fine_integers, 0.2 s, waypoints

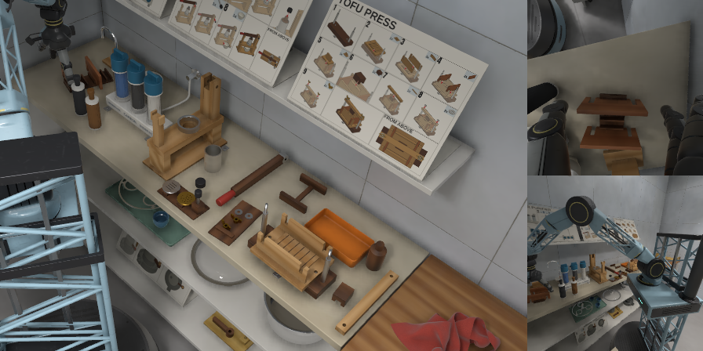R 837 -127 91, 1 0 -100, 96 26 1, 152, tips 0 -93 176, 30 125 157, 0 91 178, -30 125 157. Camera -1097 -153 1422, 66 -27 -70, -30 -95 9
83650,-12690,9118,18991,24859,80,15230,0,-9314,17554,3034,12484,15691,0,9052,17797,-3034,12521,15656

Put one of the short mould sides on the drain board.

83685,-13354,8153,18989,24862,77,15230,0,-9303,17583,3034,12484,15705,0,9020,17830,-3034,12518,15668
